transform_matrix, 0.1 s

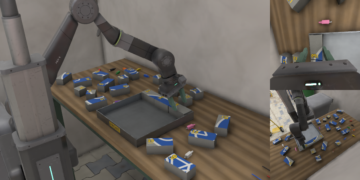R -182 -598 915, -12 -26 -96, -12 96 -25, 53. Camera -1097 134 1555, 79 -44 -43, -52 -85 -7
matrix: -0.985 -0.123 -0.122 -0.182 -0.088 0.962 -0.260 -0.598 0.149 -0.245 -0.958 0.915; gripper: 0.053

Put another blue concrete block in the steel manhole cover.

matrix: -0.979 -0.182 -0.087 -0.167 -0.159 0.962 -0.222 -0.602 0.124 -0.204 -0.971 0.932; gripper: 0.060
